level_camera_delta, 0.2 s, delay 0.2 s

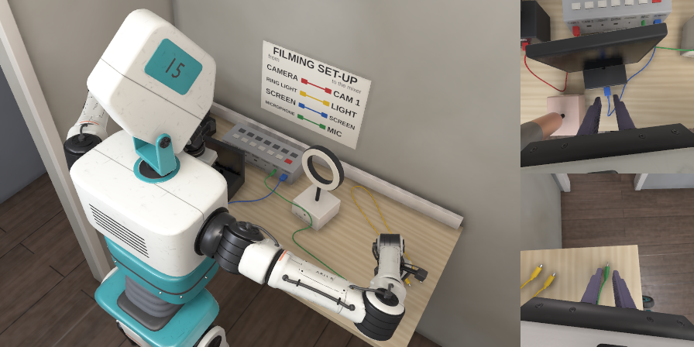R 412 1227 639, 20 96 -21, -72 0 -69, 26. L -157 1137 1073, 11 97 21, 87 0 -49, 29. Base. Camera 2049, 2 72 69, 100 -2 0

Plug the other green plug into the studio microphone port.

R501524499500500500500 L500500500 B500500500
